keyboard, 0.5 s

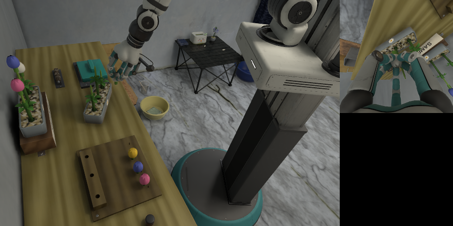R -137 528 742, -41 91 -1, -91 -41 -8, 22, tips 0 -18 146, 16 -6 146, 12 16 146, -12 15 146, -18 -6 146. Camera 718, 9 69 72, 99 -12 0

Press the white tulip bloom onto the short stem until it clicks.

> a68 r19 w73 e7 x15
